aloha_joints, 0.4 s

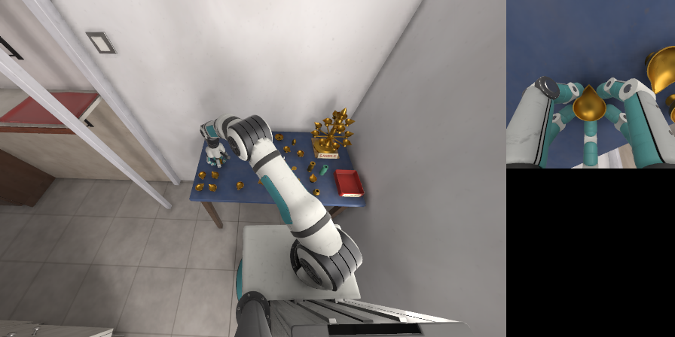R joints -35 62 68 0 50 -51, 605 385 28, 0 0 -100, 6 100 0, 37, tips 0 -28 147, 25 -8 147, 15 20 147, -16 22 147, -26 -8 147. Torso joints 692. Base. Camera 14 188 845, 55 -1 -84, -1 -100 0
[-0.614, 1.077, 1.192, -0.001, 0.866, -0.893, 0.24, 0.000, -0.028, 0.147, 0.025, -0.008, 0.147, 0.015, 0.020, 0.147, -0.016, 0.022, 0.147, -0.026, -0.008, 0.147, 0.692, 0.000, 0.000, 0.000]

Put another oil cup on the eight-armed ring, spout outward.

[-0.614, 1.063, 1.198, -0.002, 0.876, -0.901, 0.11, 0.000, -0.019, 0.144, 0.012, -0.004, 0.142, 0.007, 0.009, 0.142, -0.007, 0.010, 0.142, -0.015, -0.004, 0.142, 0.692, 0.000, 0.000, 0.000]
